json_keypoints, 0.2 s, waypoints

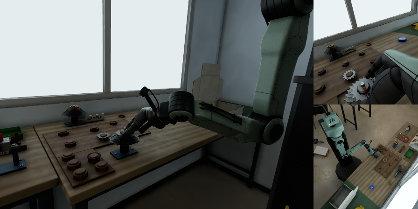R 272 439 82, 30 67 -68, 92 -40 2, 41, tips 20 15 149, 19 97 150, 8 53 80, -13 50 71. Base. Camera -327 555 331, 91 -35 -23, -34 -94 6
{"arm": {"points": [236.0, 359.3, 163.6, 244.2, 451.3, 81.2, 300.0, 427.2, 82.2], "thumb": [19.6, 14.9, 149.0], "index": [19.1, 97.0, 150.2], "middle": [8.1, 52.6, 80.1], "ring": [-13.5, 49.8, 71.4]}, "base": [0.0, 0.0, 0.000]}

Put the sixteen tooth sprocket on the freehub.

{"arm": {"points": [236.2, 359.5, 163.7, 244.1, 451.6, 81.3, 300.3, 427.2, 82.3], "thumb": [19.7, 14.4, 149.0], "index": [19.3, 97.6, 150.2], "middle": [8.1, 52.6, 80.0], "ring": [-13.5, 49.3, 71.9]}}
